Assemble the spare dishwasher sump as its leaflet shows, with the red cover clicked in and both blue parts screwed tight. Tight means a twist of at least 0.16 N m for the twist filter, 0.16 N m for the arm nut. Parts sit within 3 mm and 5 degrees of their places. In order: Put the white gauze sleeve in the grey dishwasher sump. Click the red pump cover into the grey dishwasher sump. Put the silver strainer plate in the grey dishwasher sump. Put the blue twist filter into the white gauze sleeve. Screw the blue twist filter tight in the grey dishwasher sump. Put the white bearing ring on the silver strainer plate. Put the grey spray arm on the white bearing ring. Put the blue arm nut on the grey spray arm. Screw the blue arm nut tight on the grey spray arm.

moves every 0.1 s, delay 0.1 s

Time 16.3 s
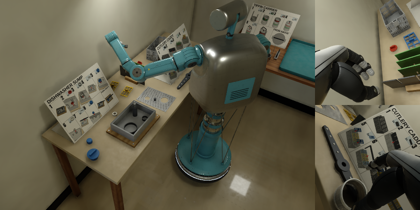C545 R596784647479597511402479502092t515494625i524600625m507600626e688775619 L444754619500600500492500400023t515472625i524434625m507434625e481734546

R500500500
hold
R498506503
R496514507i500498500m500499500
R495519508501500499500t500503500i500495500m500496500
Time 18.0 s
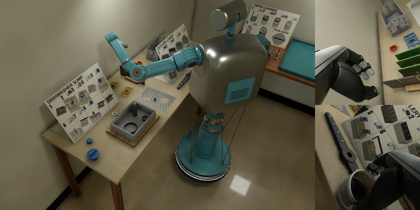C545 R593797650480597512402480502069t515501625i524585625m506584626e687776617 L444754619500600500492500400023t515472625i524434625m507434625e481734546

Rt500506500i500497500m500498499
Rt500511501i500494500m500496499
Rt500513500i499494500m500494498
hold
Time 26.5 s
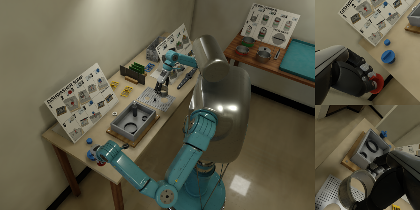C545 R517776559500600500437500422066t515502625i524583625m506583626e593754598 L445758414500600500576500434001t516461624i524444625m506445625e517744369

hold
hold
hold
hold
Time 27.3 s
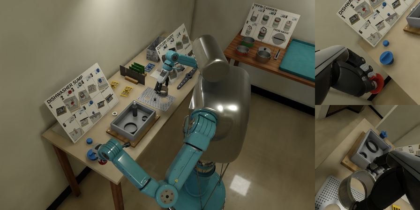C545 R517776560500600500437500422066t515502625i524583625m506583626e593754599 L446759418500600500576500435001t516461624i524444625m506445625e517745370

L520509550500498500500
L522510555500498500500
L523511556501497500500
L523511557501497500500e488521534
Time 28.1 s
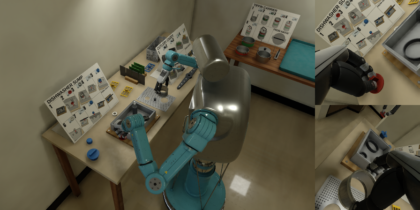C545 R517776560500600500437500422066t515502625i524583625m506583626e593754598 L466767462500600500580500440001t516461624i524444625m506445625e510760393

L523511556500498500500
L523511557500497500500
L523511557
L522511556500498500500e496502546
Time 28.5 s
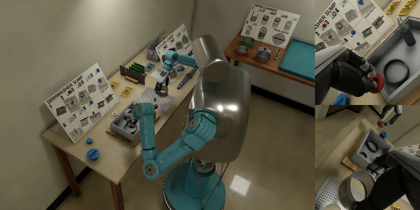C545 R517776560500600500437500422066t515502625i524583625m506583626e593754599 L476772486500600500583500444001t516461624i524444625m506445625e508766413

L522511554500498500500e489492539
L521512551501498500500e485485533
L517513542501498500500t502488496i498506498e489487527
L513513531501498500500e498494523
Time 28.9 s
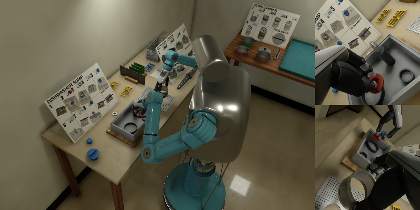C545 R517776560500600500437500422066t515502625i524583625m506583626e593754599 L486777509500600500584500446001t516461624i524444625m506445625e504763431

L509514521
L505514513
L503509506
hold
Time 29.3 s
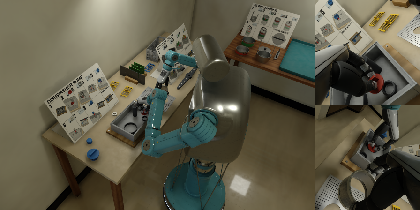C545 R517776560500600500437500422066t515502625i524583625m506583626e593754599 L491783519500600500585500448001t516461624i523444625m506446625e505762438

L500500500
hold
L499501500
L500507500
L501514499
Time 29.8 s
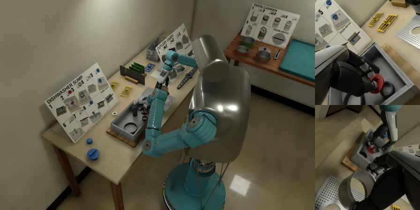C545 R517776560500600500437500422066t515502625i524583625m506583626e593754599 L491784520500600500585500448001t516461624i523444625m506446625e506763438

L501517499500501500500
L501516499
L500514500
L500512500
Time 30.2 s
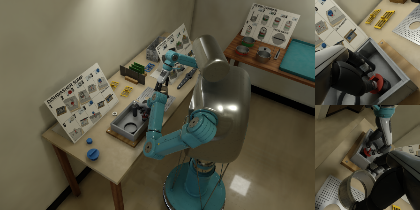C545 R517776560500600500437500422066t515502625i524583625m506583626e593754599 L491790519500600500585500447001t516461624i523444625m506446625e507765436

L500510500
L500508500
L500506500t500488496
L500503500
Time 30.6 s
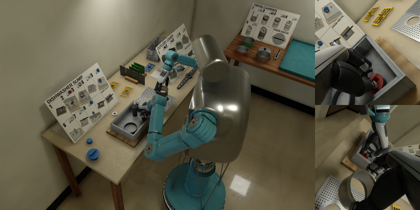C545 R517776560500600500437500422066t515502625i524583625m506583626e593754599 L491795519500600500585500447001t516461624i523444625m506446625e509766435

L500503500
L500503500
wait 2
L500502500
L500500500
L500498500
L500497500
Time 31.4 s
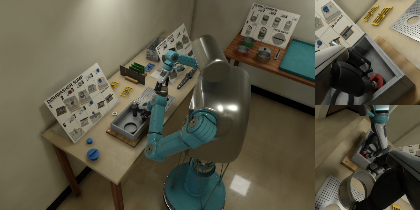C545 R517776560500600500437500422066t515502625i524583625m506583626e593754598 L491795520500600500585500447001t516461624i523444625m506446625e509766435

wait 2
Lt500494498i500503499m500503499
Lt500500499i500501500m500501500
L500497500t500501500i500499500m500499500
Lt500501500i500498500m500498500
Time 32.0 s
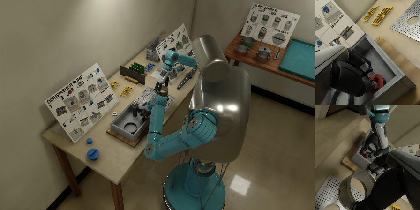C545 R517776560500600500437500422066t515502625i524583625m506583626e593754599 L491795519500600500585500447003t515462624i524443625m507445626e509766435

Lt500501500i500498500m500498499
Lt500502500i500497500m500497500
Li500499500m500498500
Lt500502500i500501500m500498500
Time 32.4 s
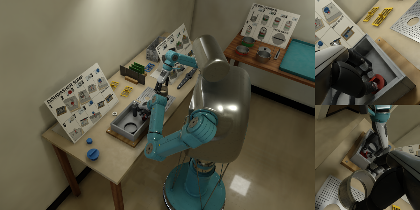C545 R517776560500600500437500422066t515502625i524583625m506583626e593754599 L491794520500600500585500447007t515464624i523441625m507443625e509766435

Li500501500
hold
L500495500i500499500
L500485500
R499500495500501500500 L498473498
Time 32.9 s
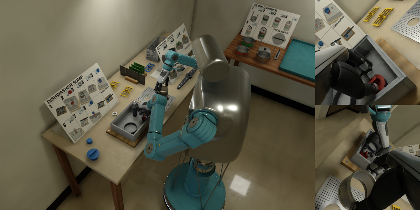C545 R517776560500600500437500422066t515502625i524583625m506583626e593754599 L491792519500600500585500447010t515466624i523441625m507441625e508766436

R496500487500503500500 L496465494e487487504
R491499474500507500500 L490467483t500506500i500495500m500494500
R487499462500510500500 L481478469499501500500t500510500i500491500m500490500e481486474
R482499452500513500500 L473488456e480485456
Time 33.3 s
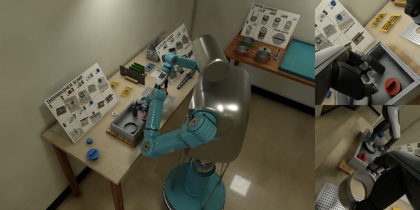C545 R515776552500600500432500427066t515502625i524583625m506583626e590757597 L488779515500600500585501447016t515469624i523438625m507437625e504762436

R477499447500514500500 L468493448e487486446
R473499445500515501500 L467496445500501499500
R469499446500515501500e452519453 L466497444i500499500
R465498449500515500500e452513450 L468498447
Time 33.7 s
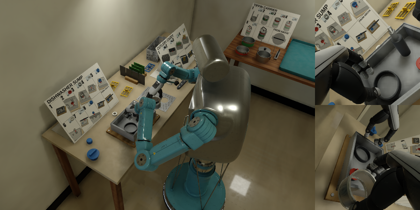C545 R504776530500600500418500443066t515502625i524583625m506583626e572766584 L474776493500600500584500445029t515476624i524431625m507431625e498756415

R460499452500515500500e455506451 L470498451e509491457
R457500456500515501500e459497457 L475498460
R456501460500514501500e458485472 L483499471499501500500
R459502466500513501500e460476485 L490499483
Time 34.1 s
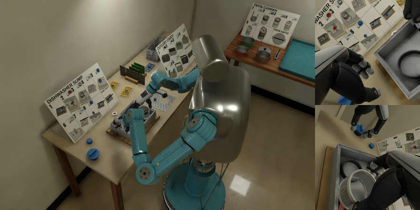C545 R486775510501600500407501462066t515502625i524583625m506583626e551768564 L462775474500600500584500445030t515476624i524431625m507431625e501752395

R465505474500511501500e468478489 L495500493
R473510481499508501500e482489487
R482518487499505500500e495499488
R489522493
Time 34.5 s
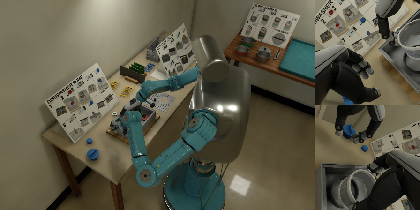C545 R472778500500600501403500476066t515502625i524583625m506583626e537760558 L460775471500600499583499445030t515476624i524431625m507431625e501750392

R495522498
R499517500
R500509501
hold
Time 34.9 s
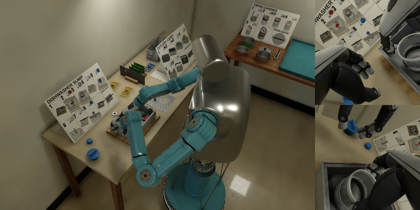C545 R470786498500600500403501477066t515502625i524583625m506583626e538762556 L460775471500600499583499445030t515476624i524431625m507431625e501750392

hold
hold
R500502501500500501500
R500504501500500502500
R500508501
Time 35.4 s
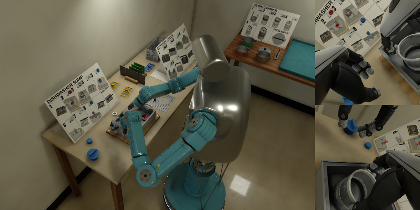C545 R470787499499600500403499477066t515502625i524583625m506583626e539763556 L460775471500600499583499445030t515476624i524431625m507431625e501750392

R500510500
R500510500
R500508500
R500508500
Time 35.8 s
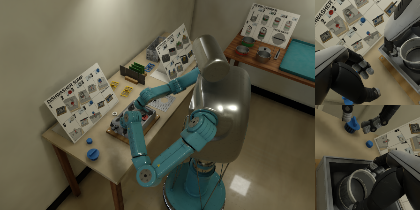C545 R470791499499600500403499477066t515502625i524583625m506583626e541764557 L460775471500600499583499445030t515476624i524431625m507431625e501750392

R500508500
R500505500
R500502500
hold
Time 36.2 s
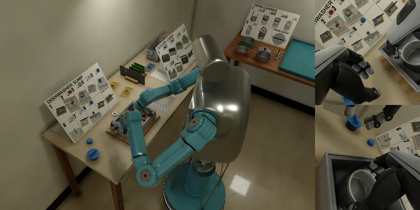C545 R470793499499600500403499477066t515502625i524583625m506583626e542765556 L460775471500600499583499445030t515476624i524431625m507431625e501750392

hold
Rt500509501i500495500m500496500
Rt500503500i500498500m500498500
Rt500499500i500501500m500501500
Rt500499500i500501500m500501500
Rt500499500i500502500m500502500
Rt500498500i500503500m500503500
Rt500495500i500507500m500507500
Ri500509500m500510499
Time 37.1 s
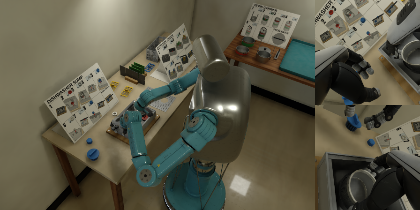C545 R470793499499600500403499477071t515499625i524586625m506585626e542765556 L460775471500600499583499445030t515476624i524431625m507431625e501750392

Rt500499500m500507499
Rt500502500
Rt500503500
R500499500t500503500
R500497500
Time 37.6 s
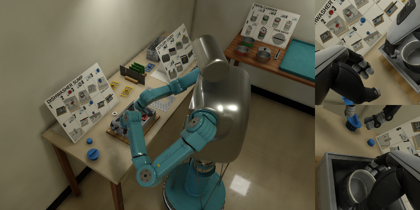C545 R470793499499600500403499477082t515498625i524594625m507594625e542765556 L460775471500600499583499445030t515476624i524431625m507431625e501750392

R500489500
R501480501
R506473507500497500500
R513471515501492500500t500501499i500496500m500497500
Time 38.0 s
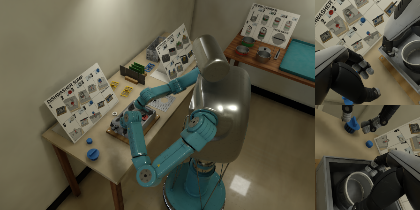C545 R470789499499600500403499477080t515500625i524594625m507594625e541764557 L460775471500600499583499445030t515476624i524431625m507431625e501750392

R523479525501482500500t500507499i500490500m500491500
R531490533500473499500t500511500i500487500m500488500
R537497542500466499500t500513500i500487500m500488500
R541500548500462499500t500512500i500487500m500488500
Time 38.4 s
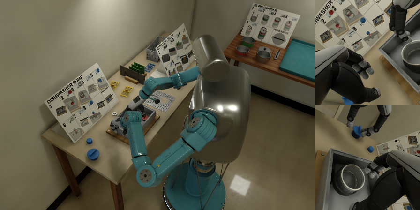C545 R479780508498600501411499454065t515506624i524585625m507586625e545761570 L460775471500600499583499445030t515476624i524431625m507431625e501750392

R540502553500460498500t500511500i500495500m500490500
R536502556500460498500t500508500i500495500m500495500
R529501559500461498500t500502500m500497500
R523501562500461499500t500499500i499500500m500500501
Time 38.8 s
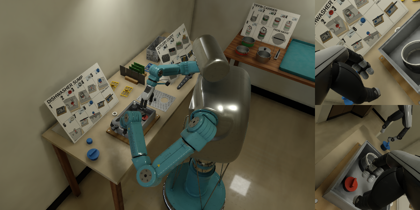C545 R496780530499600501450500413039t515520624i524574625m507573625e560753593 L460775471500600499583499445030t515476624i524431625m507431625e501750392

R516503563500462499500t500502500i499499500m500497500
R511506562500464499500t500501500i500499500m500499500
R507512553500468499500t500503500m500498499
R506519542500474498500t500508499i500496500m500497499
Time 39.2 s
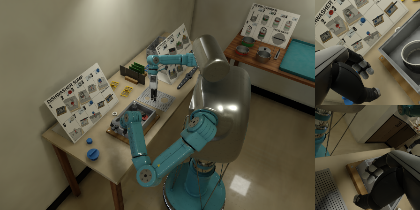C545 R505781555499600500503500400036t515521624i523572625m507571625e566744602 L460775471500600499583499445030t515476624i524431625m507431625e501750392

R504522526500485499500t500501500i500500501m500501500
R502521513i500501500
R501514505501499499500
hold
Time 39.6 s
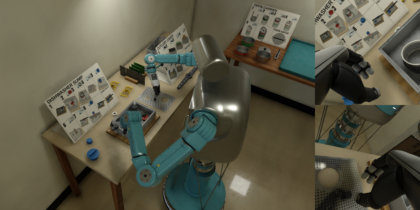C545 R507789567500600499527499404033t515524624i524571626m507571625e566744602 L460775471500600499583499445030t515476624i524431625m507431625e501750392

R499501500501500500500
R500500500t500499500
R500501500
R499508500
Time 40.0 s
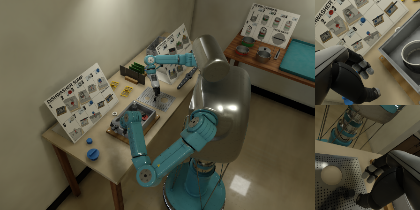C545 R507791568500600500527500404035t515522624i524572625m507572625e565745601 L460775471500600499583499445030t515476624i524431625m507431625e501750392

R498517500500500501500t500502500i500498500m500498500
R498522500t500505500i500495500m500495500
R500523500
R500522500t500504500i500495500m500495500
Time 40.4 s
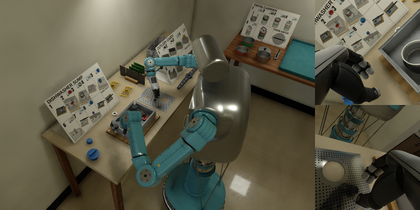C545 R506797568500600500527500404031t515524624i524570625m507570625e565747600 L460775471500600499583499445030t515476624i524431625m507431625e501750392

R500519500t500504500i500495500m500495500
R500511500i500495500m500495500
Rt500504500i500495500m500495500
R500500500t500504500i500495500m500495500
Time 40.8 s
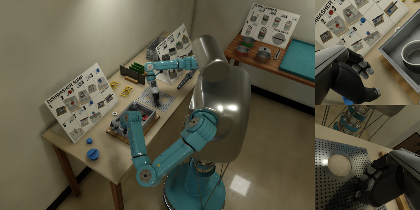C545 R506804568500600500527500404020t515529624i524563625m507563625e565749598 L460775471500600499583499445030t515476624i524431625m507431625e501750392

Rt500504500i500495500m500495500
Rt500504500i500495500m500495500
Rt500504500i500495500m500495500
Rt500499500i500500499m500495500
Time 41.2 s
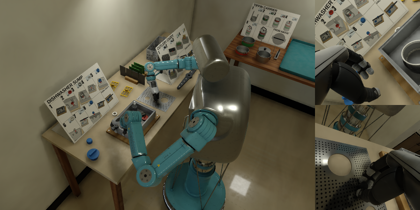C545 R506804568499600500527500404011t516532625i524558626m507557625e565749598 L460775471500600499583499445030t515476624i524431625m507431625e501750392

Rt500504499i499497499m500499499
Rt500511497i499494498m499497498
Rt501517495i498491498m499495497
R500499500t501513496i499493498m500495498 L500500498
R500491500m500496498 L498500490500504500500
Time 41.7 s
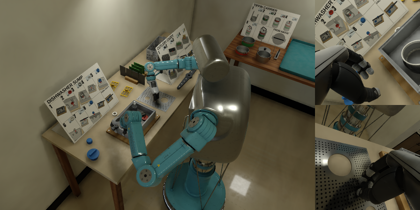C545 R506804568500600500527500404007t515534624i524556626m506554625e565749598 L460775471500600499583499445030t515476624i524431625m507431625e501750392

R500481499 L495500480500509500500
R500470497t501512496i498493497 L492500468500513500500
R502462493500502500500 L490500461501516500500
R503461486500507500500t502514495i498491496m500495497 L491500465501514500500
